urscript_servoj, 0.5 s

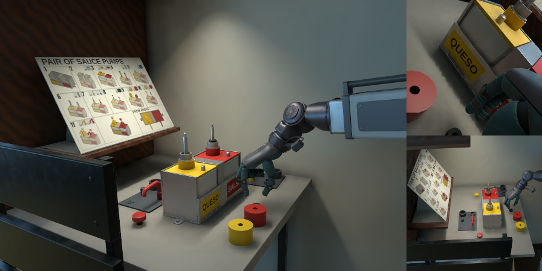R joints 27 81 20 29 -56 -54, 592 -186 50, 1 -1 -100, 97 25 0, 34, tips 15 23 122, 24 72 123, 6 72 123, -8 31 78, -18 32 70. Torso joints 705. Base. Camera 385 603 388, 40 -89 -22, -91 -41 -3
servoj([0.4798, 1.4199, 0.020, 0.5100, -0.9697, -0.9345])
rq_move(161)
set_thumb([0.015, 0.023, 0.122])
set_index([0.024, 0.072, 0.123])
set_middle([0.006, 0.072, 0.123])
set_ring([-0.008, 0.031, 0.078])
set_little([-0.018, 0.032, 0.070])
set_torso([0.705])
set_base([0.000, 0.000, 0.0000])

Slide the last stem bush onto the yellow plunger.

servoj([0.4788, 1.3568, 0.026, 0.5322, -0.9147, -0.9723])
set_ring([-0.008, 0.031, 0.077])
set_little([-0.018, 0.033, 0.071])
